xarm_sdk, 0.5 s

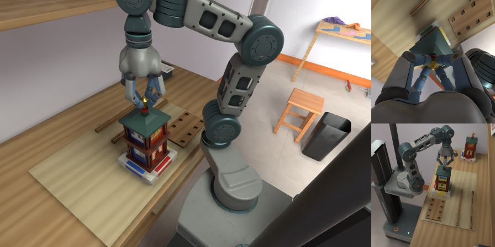R 386 67 306, 0 0 -100, -97 -24 0, 22, tips 0 -20 157, 20 0 157, 0 21 157, -21 0 157. Base. Camera 31 381 655, 40 -61 -68, -80 -60 8
arm.set_servo_cartesian([385.5, 67.4, 306.3, -179.9, 0.2, -76.2])
arm.set_gripper_position(114)
arm.move_thumb(0.0, -19.5, 157.0)
arm.move_index(20.2, 0.0, 156.5)
arm.move_middle(0.0, 21.0, 157.3)
arm.move_ring(-20.7, 0.0, 156.8)
base.move(0.0, 0.0, 0.0)

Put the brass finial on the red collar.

arm.set_servo_cartesian([385.4, 67.2, 306.1, -180.2, 0.0, -136.6])
arm.set_gripper_position(34)
arm.move_thumb(0.0, -0.4, 147.0)
arm.move_index(-6.8, 0.0, 140.5)
arm.move_middle(-1.0, -9.2, 140.2)
arm.move_ring(8.3, 0.0, 138.8)
